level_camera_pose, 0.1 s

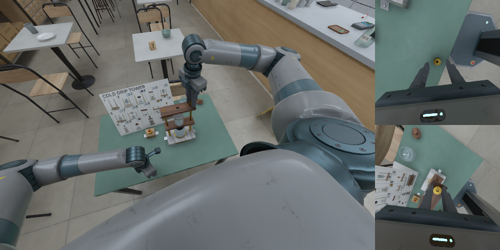R 19 482 426, 0 100 0, 62 0 -79, 26. L -206 751 151, 0 100 0, 68 0 -73, 54. Base. Camera 803, 0 86 52, 100 0 0
R505621356500600500562500421026 L448688288500600500568500427054 B500500500

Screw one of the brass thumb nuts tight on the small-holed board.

R505621356500600500541500409036
